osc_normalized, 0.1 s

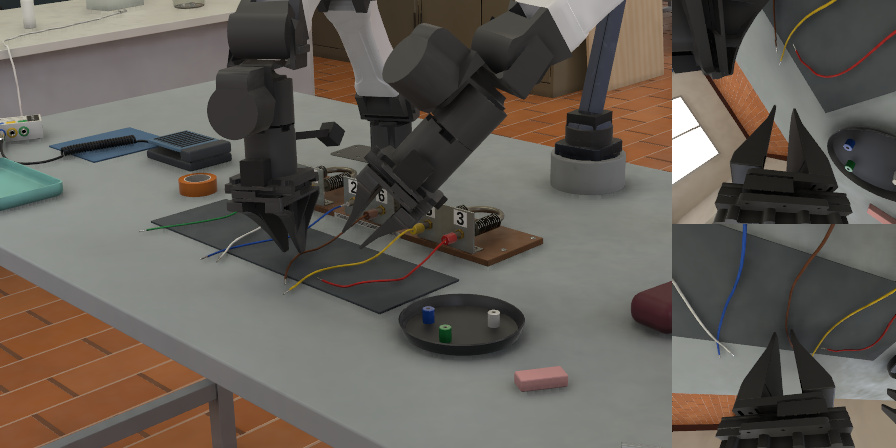R 451 -120 844, 8 8 -99, -35 94 5, 18. L 494 23 899, 49 -49 -72, -28 70 -66, 21. Camera 1302 758 1293, -68 -65 -33, -68 73 -4

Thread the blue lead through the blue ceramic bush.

[-0.005, -0.010, 0.000, -0.014, 0.004, -0.006, 0.52, 0.006, 0.024, -0.003, 0.067, 0.028, -0.011, 0.43]
